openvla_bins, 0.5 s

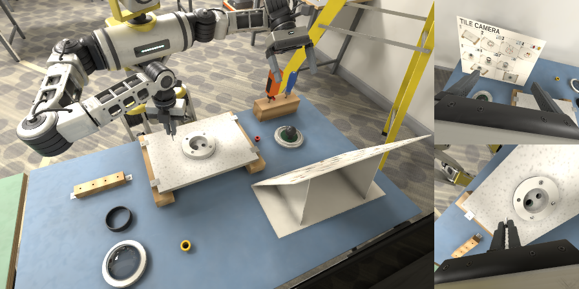R -153 -46 753, -1 64 77, 100 7 -4, 8. L 226 -203 645, 28 96 4, -93 29 -24, 110. Base. Camera 705, 1 -64 -77

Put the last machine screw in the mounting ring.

158 124 146 128 128 128 0 128 128 128 128 128 128 255 128 128 128
